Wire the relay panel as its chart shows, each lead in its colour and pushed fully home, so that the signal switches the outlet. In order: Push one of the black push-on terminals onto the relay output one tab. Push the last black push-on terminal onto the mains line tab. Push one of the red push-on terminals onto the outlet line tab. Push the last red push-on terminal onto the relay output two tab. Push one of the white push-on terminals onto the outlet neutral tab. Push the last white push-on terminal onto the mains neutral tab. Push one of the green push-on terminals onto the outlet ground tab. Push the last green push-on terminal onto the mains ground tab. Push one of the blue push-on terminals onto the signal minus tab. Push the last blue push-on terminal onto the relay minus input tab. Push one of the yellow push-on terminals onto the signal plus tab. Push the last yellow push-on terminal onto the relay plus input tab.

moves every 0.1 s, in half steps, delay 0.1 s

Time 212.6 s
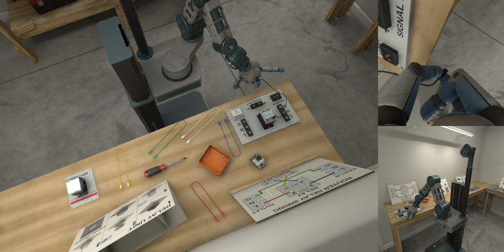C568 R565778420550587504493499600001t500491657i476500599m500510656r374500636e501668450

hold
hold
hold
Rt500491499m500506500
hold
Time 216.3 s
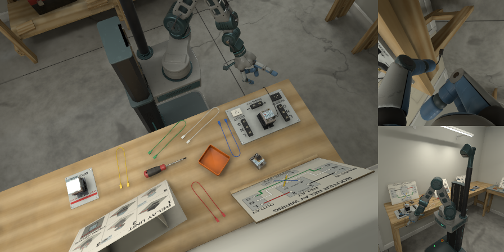C568 R563784429546580461554510584033t500474658i476500599m500526658r374500636e501670469

R529544508453530522500
R527544504455526520500
R523542500460522517500
R518536491472516510500
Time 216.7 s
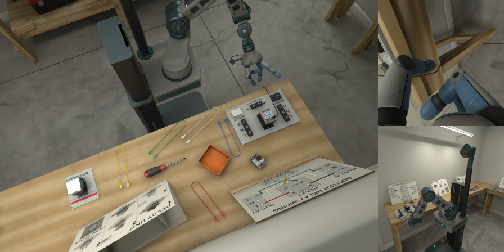C568 R568793429524568431566541563033t500474658i476500599m500526658r374500636e523688485

R511528481484508505500
R509520475492504503500
R506516475
R505510481
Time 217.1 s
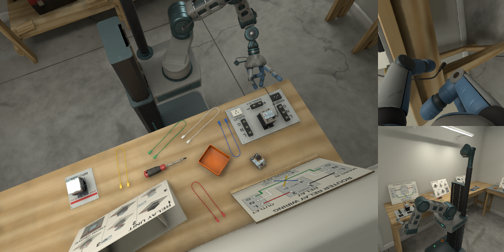C568 R571798426515558420568553551033t500474658i476500599m500526658r374500636e534701489

R503506488
R501504494
hold
hold
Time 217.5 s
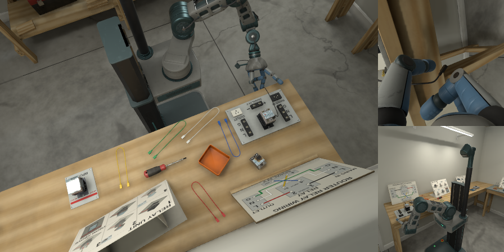C568 R571800423514558420568553551033t500474658i476500599m500526658r374500636e536703487

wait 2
R502500499
R502502496
R502506493497500500500
R503508490
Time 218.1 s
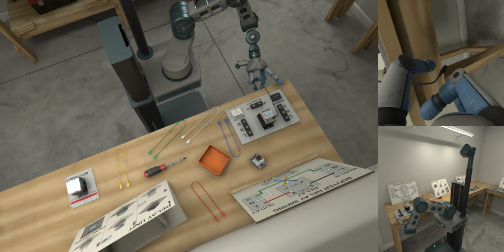C568 R571800422514558420568553551033t500474658i476500599m500526658r374500636e536703487

R504508492
R503506490497500500500
R502506493
R503504495
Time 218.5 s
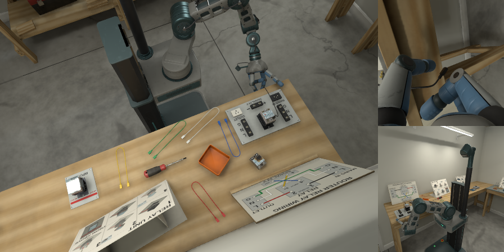C568 R572802421514556419568554549033t500474658i476500599m500526658r374500636e538705486

hold
R499500498
hold
hold
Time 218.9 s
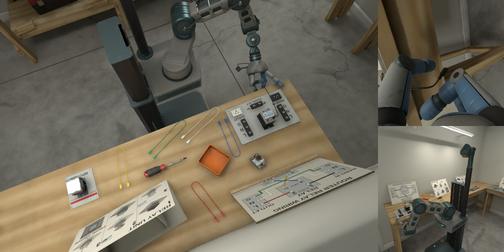C568 R572802420514556418568554549033t500474658i476500599m500526658r374500636e538706486

hold
R502500499
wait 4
Rt500509502m500493500
Rm500490498
Rt500511500m500490497
Rt500512497m500489496
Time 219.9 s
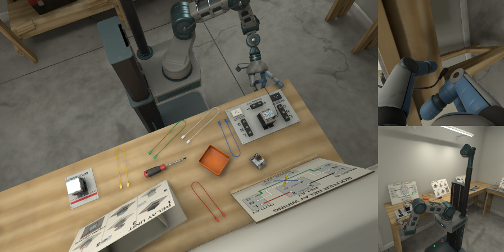C568 R572802420514556418568554549023t500480660i476500599m500521657r374500636e538706486

Rm500489496
Rm500490497
Rt500503499m500490497
Rt500505498m500490496
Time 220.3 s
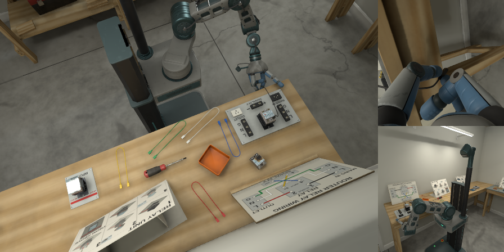C568 R572802420514556418568554549003t500490657i476500599m500511654r374500636e538706486

Rt500508497m500490495
Rt500511495
Rt500513494
Rt500515492
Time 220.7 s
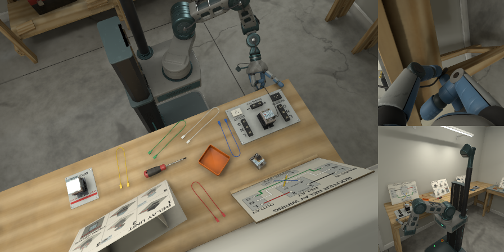C568 R572802420514556418568554549001t500490658i476500599m500509654r374500636e538706486

Rt500515491
hold
hold
hold
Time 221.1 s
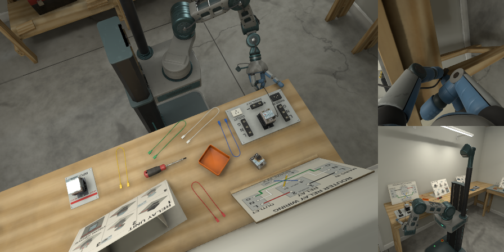C568 R572802420514556418568554549000t500494656i476500599m500513656r374500636e538706486

hold
hold
R498496504
R496490508
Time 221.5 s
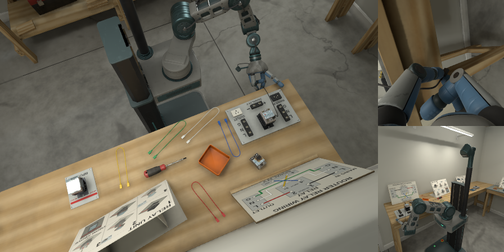C568 R572802420514556418568554549000t500494656i476500599m500513656r374500636e538706486

R494482515
R492474522502502499500
R490466523505508493500
R492460519510516487500
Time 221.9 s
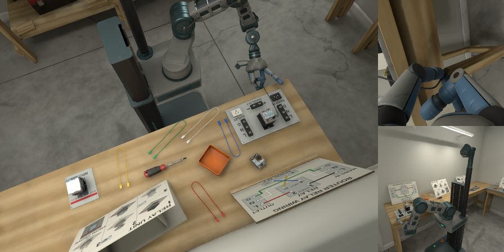C568 R571799423514556419568554549000t500494656i476500599m500514656r374500636e536703488

R493456511515526480500
R493454508519536475500
R495454507519542472500e470462485
R495454504519544472500
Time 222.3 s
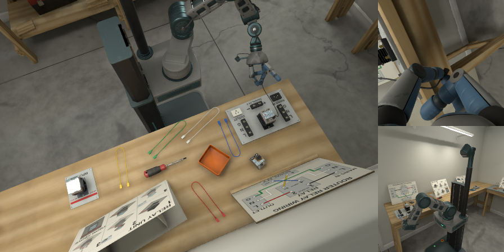C568 R569790426509563423583539541000t500494656i476500599m500514656r374500636e530693487

R495454504519546472500
R496454501516548475500
R496454501514548476500
R495454504513548477500
